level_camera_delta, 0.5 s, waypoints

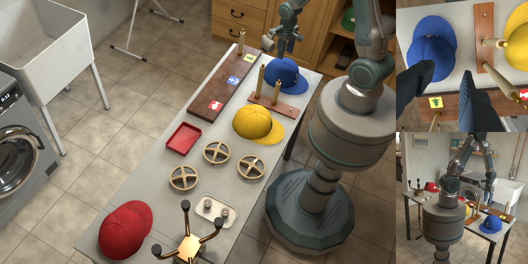R 384 1178 1348, 1 100 -1, -79 0 -61, 44. Base. Camera 1422, 0 80 61, 100 0 0

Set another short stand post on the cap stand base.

R500500498500500500500 B467559500
